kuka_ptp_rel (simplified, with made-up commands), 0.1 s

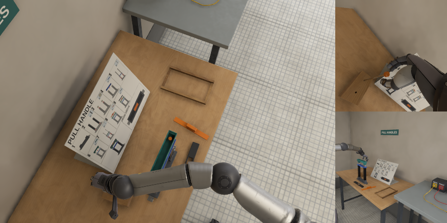R joints 101 3 65 55 -92 -48 44, 652 84 229, 0 -1 -100, 96 26 0, 32, tips 13 17 104, 20 62 106, 5 62 105, -8 34 55. Torso joints 782. Base. Camera 386 81 1349, 22 -30 -93, -78 -62 1

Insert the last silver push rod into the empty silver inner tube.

GRIP(29.5)
SET_thumb({thumb_x 0.0, thumb_y 2.8, thumb_z 0.0})
SET_index({index_x -1.0, index_y -2.5, index_z 0.0})
SET_middle({middle_x -1.0, middle_y -3.0, middle_z 0.0})
